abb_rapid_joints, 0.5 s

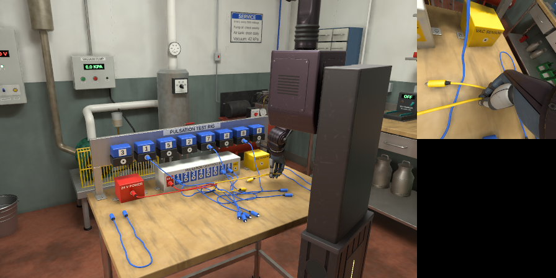R joints 63 61 -124 115 -151 64 -23, 307 -278 865, -5 31 -95, 31 -90 -31, 0, tips 13 34 105, 18 40 105, 4 37 105, -11 39 102, -19 40 92. Torso joints 833. Base. Camera -391 826 1414, 68 -68 -28, -71 -71 0
MoveAbsJ [62.7,61.3,-124.2,114.8,-150.8,63.8,-23.4], vmax, fine, tool0;
g_MoveTo 0.0;
Set_thumb [12.7,33.6,105.2];
Set_index [18.1,40.5,105.0];
Set_middle [3.6,37.2,105.2];
Set_ring [-10.7,38.5,102.2];
Set_little [-19.2,40.1,91.5];
Set_torso [833.3];
Set_base [0.0,0.0,0.0];

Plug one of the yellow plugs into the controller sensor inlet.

MoveAbsJ [62.5,63.9,-121.8,105.6,-145.8,56.2,-30.1], vmax, fine, tool0;
Set_thumb [13.6,44.7,101.5];
Set_index [17.4,36.0,103.5];
Set_middle [3.8,35.3,104.2];
Set_ring [-10.5,37.9,101.8];
Set_little [-23.1,40.8,91.9];
